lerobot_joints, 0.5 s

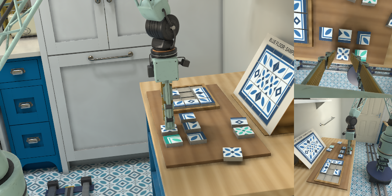R joints -35 38 117 -1 24 38, 585 382 67, 0 0 -100, -5 -100 0, 69. Torso joints 153. Camera 420 -867 667, 7 92 -38, 99 -11 -8
{"j1.pos": -34.6, "j2.pos": 38.2, "j3.pos": 117.2, "j4.pos": -0.5, "j5.pos": 24.4, "j6.pos": 38.0, "grip.pos": 39, "t1.pos": 153.4}

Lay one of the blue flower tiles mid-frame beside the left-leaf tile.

{"j1.pos": -34.6, "j2.pos": 39.9, "j3.pos": 117.5, "j4.pos": -0.6, "j5.pos": 22.5, "j6.pos": 38.0, "grip.pos": 39, "t1.pos": 153.3}
